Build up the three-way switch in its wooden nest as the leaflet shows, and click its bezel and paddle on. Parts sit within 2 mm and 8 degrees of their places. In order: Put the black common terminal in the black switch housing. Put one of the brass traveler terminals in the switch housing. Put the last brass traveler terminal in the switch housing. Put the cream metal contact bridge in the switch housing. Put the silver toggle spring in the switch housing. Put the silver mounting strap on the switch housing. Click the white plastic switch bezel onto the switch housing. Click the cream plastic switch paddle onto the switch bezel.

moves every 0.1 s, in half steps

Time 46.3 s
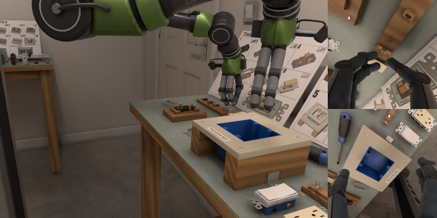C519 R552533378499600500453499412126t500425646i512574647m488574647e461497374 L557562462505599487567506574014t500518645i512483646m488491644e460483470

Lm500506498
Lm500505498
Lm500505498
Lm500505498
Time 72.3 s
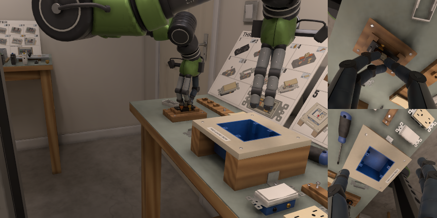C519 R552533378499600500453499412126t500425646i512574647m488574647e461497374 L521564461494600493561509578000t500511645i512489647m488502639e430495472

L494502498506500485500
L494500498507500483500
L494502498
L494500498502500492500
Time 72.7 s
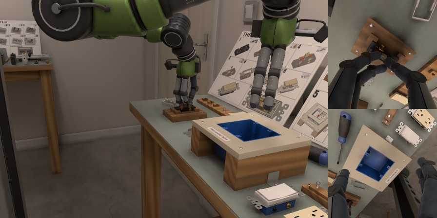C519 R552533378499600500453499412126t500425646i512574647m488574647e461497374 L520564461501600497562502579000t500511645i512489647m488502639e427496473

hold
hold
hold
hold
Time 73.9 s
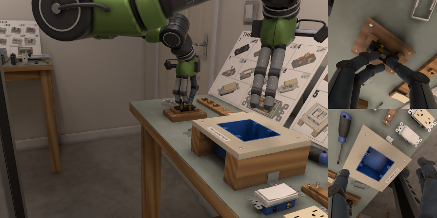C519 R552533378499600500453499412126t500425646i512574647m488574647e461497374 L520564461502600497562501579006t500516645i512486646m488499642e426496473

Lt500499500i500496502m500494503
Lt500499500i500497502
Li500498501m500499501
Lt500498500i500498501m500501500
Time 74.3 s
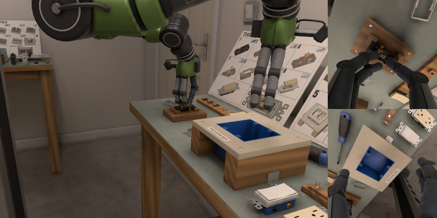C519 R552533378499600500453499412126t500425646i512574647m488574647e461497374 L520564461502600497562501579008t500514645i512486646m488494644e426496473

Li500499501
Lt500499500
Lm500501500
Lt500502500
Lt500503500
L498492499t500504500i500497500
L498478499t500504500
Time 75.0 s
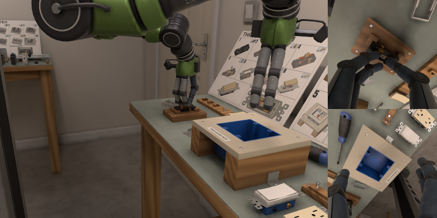C519 R552533378499600500453499412126t500425646i512574647m488574647e461497374 L520564461502600497562501579008t500516645i512486647m488495644e426496473

L498464499t500503501i500496500
L498454501t500499500i500498500
L498460501t500498500i500501500
Li500502500
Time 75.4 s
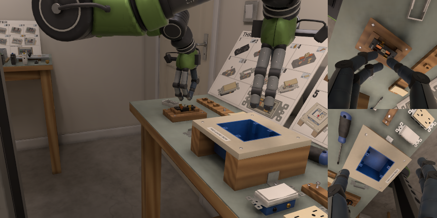C519 R552533378499600500453499412126t500425646i512574647m488574647e461497374 L520558461502600497562501579010t500516645i512484647m488495644e425496473

hold
hold
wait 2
Lt500504502i500497501m500496502
Lt500515504i500483504m500478507
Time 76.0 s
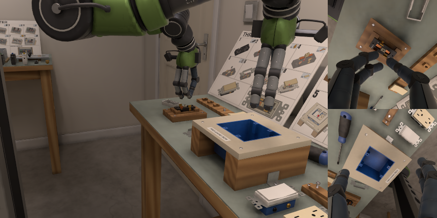C519 R552533378499600500453499412126t500425646i512574647m488574647e461497374 L520557461502600497562501579010t500517646i512485647m488495645e425496473

L498498501t500536505i500467506m500463508
Lt500547501i500457502m500444502
Lt500540497i500459496m500458498
Lt500525495i500472494
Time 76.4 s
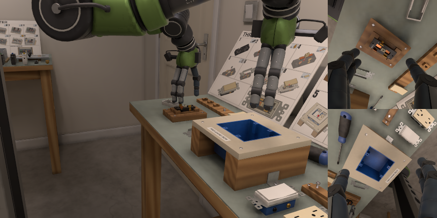C519 R552533378499600500453499412126t500425646i512574647m488574647e461497374 L520557461502600497562501579104t500563649i512441651m488443652e425496473

Lt500512496m500483495
hold
Lt500501499i500498499m500494498
L504498501502500501500t500492500i500508500m500508499
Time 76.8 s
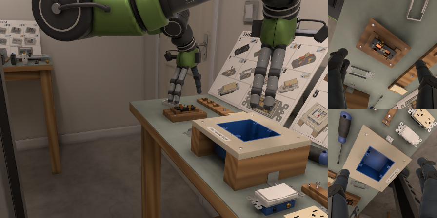C519 R552533378499600500453499412126t500425646i512574647m488574647e461497374 L520557461502600497562501579126t500574646i512427647m488427647e425496473

L513498504504498501500t500488500i500511500m500511500
L528498506503496503500t500489499i500510499m500510499
L543498510503494503500t500490499i500509499m500510499
L555498511503494503500t500489500i500510500m500510500
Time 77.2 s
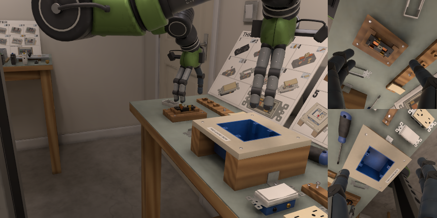C519 R552533378499600500453499412126t500425646i512574647m488574647e461497374 L524557462501600498560501580103t500560645i512440647m488441647e429495472

L565498514505494504500t500488500i500512500m500512500
L571500514506494502500t500488500i500512500m500512500
L579500516504494501500t500488495i500511497m500511496
L580502518502494501500t500488490i500512491m500512490
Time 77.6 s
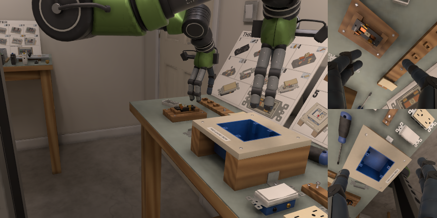C519 R552533378499600500453499412126t500425646i512574647m488574647e461497374 L535557464499600501558500582073t500545644i512454646m488456646e441492470

L582502519502494499500t500487485i500513485m500513485
L578508518t500489488i500512487m500511488
L574514517501498498500t500489493i500510492m500510493
L562524515498500499500t500490498i500510498m500510498
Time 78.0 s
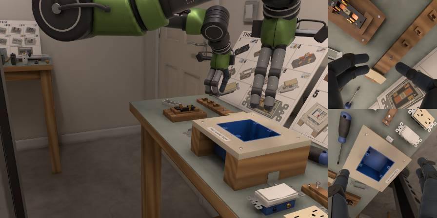C519 R552533378499600500453499412126t500425646i512574647m488574647e461497374 L546558466499600502556499583045t500531630i512469632m488470632e455486468

L548530513496502499500t500488500i500512500m500512500
L532536511496502499500t500489500i500512500m500511500
L521536508494502498500t500497499i500502499m500502499
L512532503t500493496i500505497m500506497
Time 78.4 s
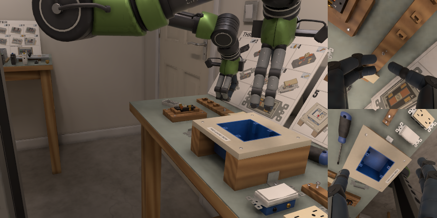C519 R552533378499600500453499412126t500425646i512574647m488574647e461497374 L554564468499600500557501582019t500518629i512482631m488483631e464480468

L504528501t500498499i500502499m500502499
L500522500t500493497i500506498m500506498
L498520501t500491495i500508497m500507497
L498518501t500500501i500500501m500500501
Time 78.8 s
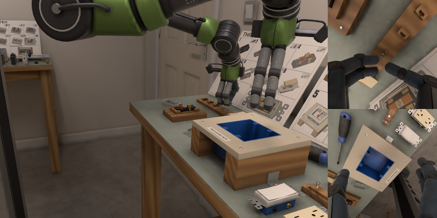C519 R552533378499600500453499412126t500425646i512574647m488574647e461497374 L555568468499600499557502582006t500511625i512487628m488488628e467478468

L496520501t500498500i500502500m500502500
L496516501t500506505i500497503m500497503
hold
hold
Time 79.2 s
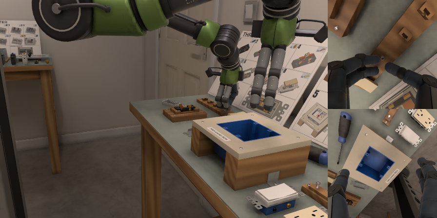C519 R552533378499600500453499412126t500425646i512574647m488574647e461497374 L555571468499600499557502582010t500514629i512487630m488487630e469476467

hold
Lm500499500
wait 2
L498500501
L495504503
L495508503
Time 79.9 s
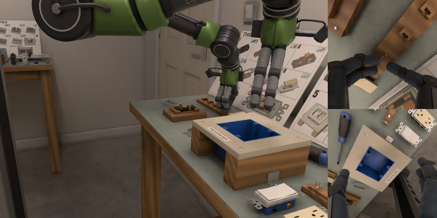C519 R552533378499600500453499412126t500425646i512574647m488574647e461497374 L555572468499600499557502582013t500516630i512486631m488486630e470476467

L495510503
L498508501
L498506501
L498504501
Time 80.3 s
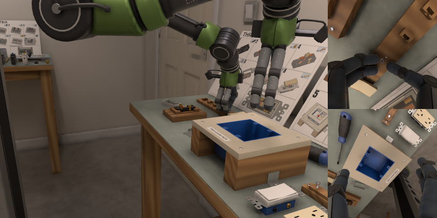C519 R552533378499600500453499412126t500425646i512574647m488574647e461497374 L555574468499600499557502582013t500516630i512486631m488486630e471475467

L498504501
hold
hold
hold
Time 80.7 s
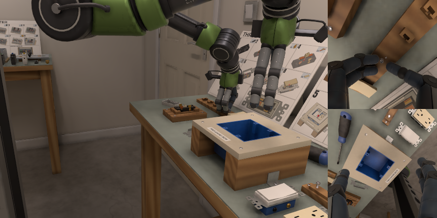C519 R552533378499600500453499412126t500425646i512574647m488574647e461497374 L555574468499600499557501582012t500515629i512486631m488486630e472473467

hold
L494496500
L494492500
Lt500501501
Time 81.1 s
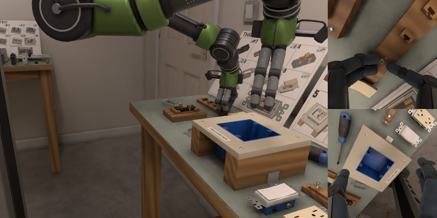C519 R552533378499600500453499412126t500425646i512574647m488574647e461497374 L555574468499600499557501582013t500515630i512486631m488486630e471474467

L496494501
L496498501
L496502501
hold
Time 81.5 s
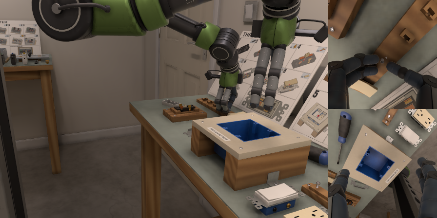C519 R552533378499600500453499412126t500425646i512574647m488574647e461497374 L555574468499600499557502582013t500516630i512486631m488486630e471475467

L498502501t500500499
L498502501
hold
hold
